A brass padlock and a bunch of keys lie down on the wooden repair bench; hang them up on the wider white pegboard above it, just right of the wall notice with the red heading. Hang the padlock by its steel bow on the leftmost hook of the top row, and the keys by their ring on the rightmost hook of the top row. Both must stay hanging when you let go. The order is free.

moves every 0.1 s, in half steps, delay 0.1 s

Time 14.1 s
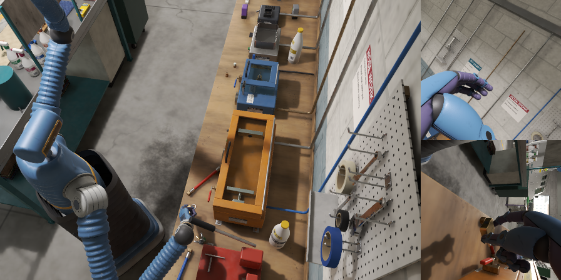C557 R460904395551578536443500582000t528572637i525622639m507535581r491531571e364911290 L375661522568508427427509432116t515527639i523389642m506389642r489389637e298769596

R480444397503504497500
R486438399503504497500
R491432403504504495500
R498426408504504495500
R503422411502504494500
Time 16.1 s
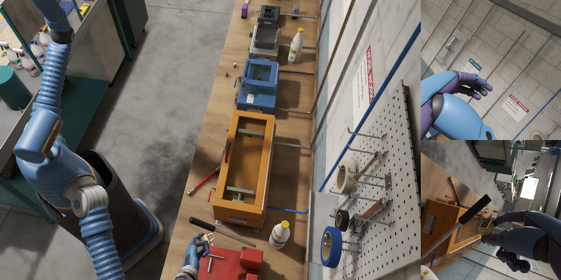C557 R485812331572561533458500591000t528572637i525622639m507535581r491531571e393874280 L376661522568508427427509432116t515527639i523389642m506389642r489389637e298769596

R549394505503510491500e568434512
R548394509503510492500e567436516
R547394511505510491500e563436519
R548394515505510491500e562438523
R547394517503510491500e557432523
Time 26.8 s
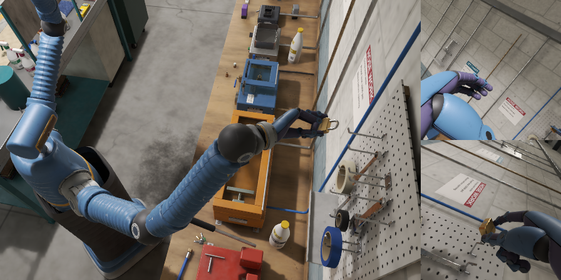C557 R556672360589537475531488594000t529573636i525622639m507535581r491531571e434750336 L375648522568508427427510432116t515527639i523389642m506389642r489389637e294755595

Re488478481 Le495486507
hold
hold
hold
R495492502 L496494500
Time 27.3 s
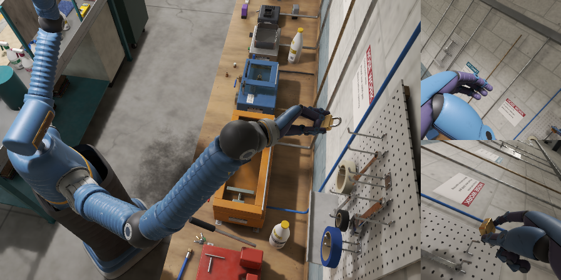C557 R556670360589538476531488595000t529573636i525622639m507535581r491531571e431745333 L376645522568508427427509432116t515527639i523389642m506389642r489388637e292751596

hold
R503496499500500496500
R515502495500500489500
R522506493499498485500
R524508492497498484500
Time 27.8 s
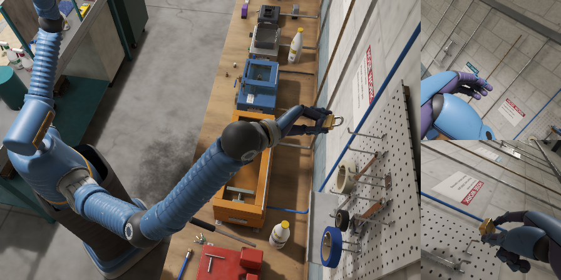C557 R558670360591535476530488595000t529573636i525622639m507535581r491531571e431746332 L376645522568508427427509432116t515527639i523389642m506389642r489388637e292751596

R524510494497498484500
R523512496497498486500
R515514499498498489500
R506516500
R503518499500500496500
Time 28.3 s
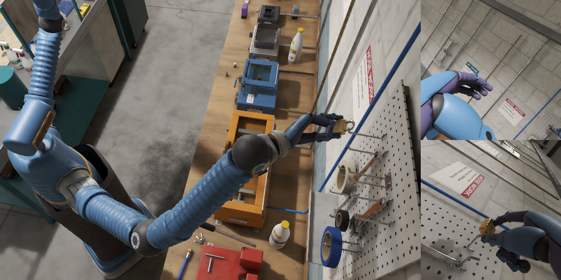C557 R566675358595522476527486595000t529573636i525622639m507535581r491531571e435755326 L376645522568508427427509432116t515527639i523389642m506389642r489388637e292751596

R501514498498502495500
R501514498498502493500
R500512500498500493500
R501510498496500492500
R499506502496502492500
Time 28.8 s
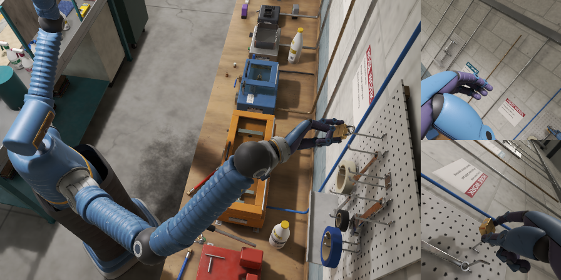C557 R568679358595517475527487595000t529573636i525622639m507535581r491531571e435760323 L376645522568508427427509432116t515527639i523389642m506389642r489388637e292751596

R497502501496502492500
R497502501496502492500
R498500499497502490500
R500500500497502490500
R500500500497500490500
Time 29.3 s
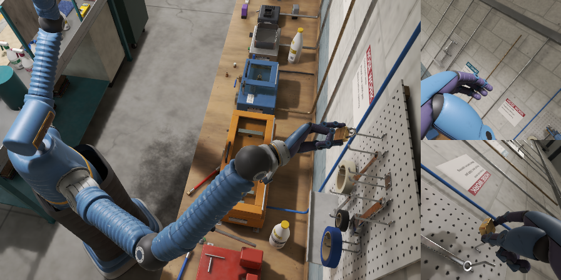C557 R569681358596509473528488595000t529573636i525622639m507535581r491531571e436765319 L376645522568508427427509432116t515527639i523389642m506389642r489388637e292751596

R500502500497500490500
R498502499497502490500
R500500500497502490500
R500500500495502490500
R500500500495502490500
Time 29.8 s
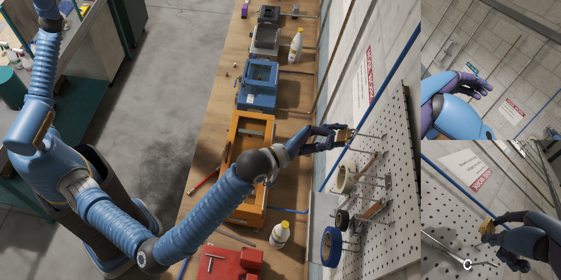C557 R571682357596500472528489595000t529573636i525622639m507535581r491531571e436769317 L376645522568508427427509432116t515527639i523389642m506389642r489388637e292751596

R501500498495502490500
R503500499495502490500
R502502501497502490500
R500500500497502490500
R498498499
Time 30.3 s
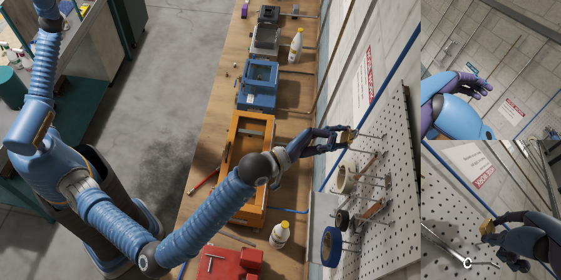C557 R572683357595490470529490595000t529573636i525622639m507535581r491531571e437773315 L376645522568508427427509432116t515527639i523389642m506389642r489388637e292751596

R496496499499500497500
hold
hold
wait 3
R496496499
hold
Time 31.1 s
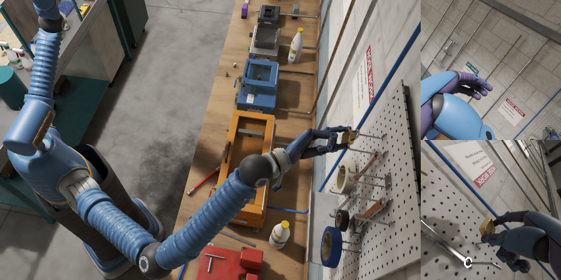C557 R572683357595488470529491595000t529573636i525622639m507535581r491531571e437774315 L376645522568508427427509432116t515527639i523389642m506389642r489388637e292751596

R496496499
hold
hold
Rt498491504i500498501
Rt495467509i501513494
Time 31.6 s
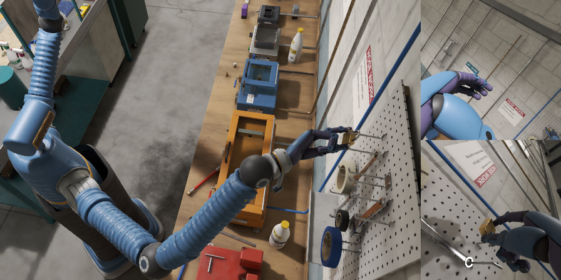C557 R573684357595488470529491595000t528571637i525622639m507535581r491531571e437774315 L376645522568508427427509432116t515527639i523389642m506389642r489388637e292751596

Rt495467508
Rt497481505i500512494
Rt500504500i499500499
Rt500504500i499497501
Rt500504499
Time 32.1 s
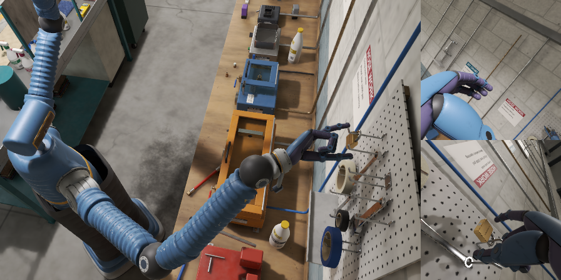C557 R573684357595488470529490595022t524547645i525633634m507535581r491531571e437774315 L376645522568508427427509432116t515527639i523389642m506389642r489388637e292751596

Rt501504499i500498501
hold
Rt501504499
Rt500504499
Rt500504499
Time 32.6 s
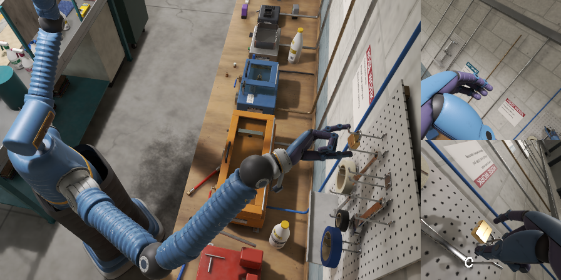C557 R573684357595488470529490595016t526551644i525631635m507535581r491531571e437774315 L376645522568508427427509432116t515527639i523389642m506389642r489388637e292751596

Rt500504499
hold
R486494503
R473494505
R456496509
